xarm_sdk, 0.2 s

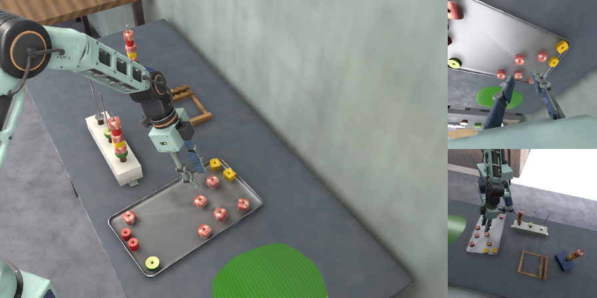R 512 -236 127, -1 -37 -93, 100 2 -2, 45. Base. Camera -187 -550 1042, 65 22 -73, 33 -95 1
arm.set_servo_cartesian([512.3, -235.7, 127.3, -179.0, 21.9, 91.5])
arm.set_gripper_position(275)
base.move(0.0, 0.0, 0.0)

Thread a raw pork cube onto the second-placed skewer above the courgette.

arm.set_servo_cartesian([498.1, -278.9, 99.8, -179.3, 22.4, 84.4])
base.move(0.1, 0.2, 0.0)
